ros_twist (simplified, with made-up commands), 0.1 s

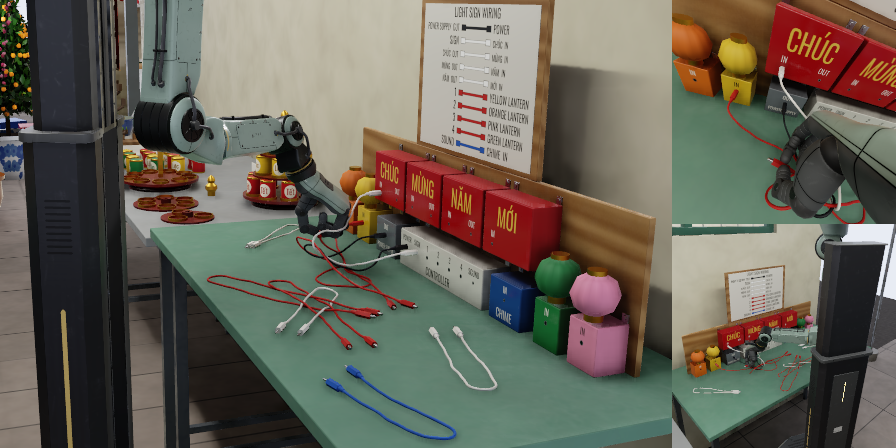R 308 325 52, -18 23 -96, 98 8 -16, 0, tips 23 43 129, 26 65 131, 8 53 83, -13 49 74. Base. Camera 313 -1598 546, 1 97 -23, 100 -1 2

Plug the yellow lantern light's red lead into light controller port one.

twist: {linear: {x: 0.078, y: -0.176, z: 0.015}, angular: {x: 0.00, y: 0.23, z: -1.25}}
gripper: {position: 0.001}
thumb: {thumb_x: 0.002, thumb_y: 0.009, thumb_z: -0.009}
index: {index_x: 0.000, index_y: -0.012, index_z: -0.009}
middle: {middle_x: 0.000, middle_y: 0.000, middle_z: 0.000}
ring: {ring_x: -0.001, ring_y: 0.000, ring_z: -0.016}
cmd_vel: {linear: {x: 0.000, y: 0.000}, angular: {z: 0.00}}
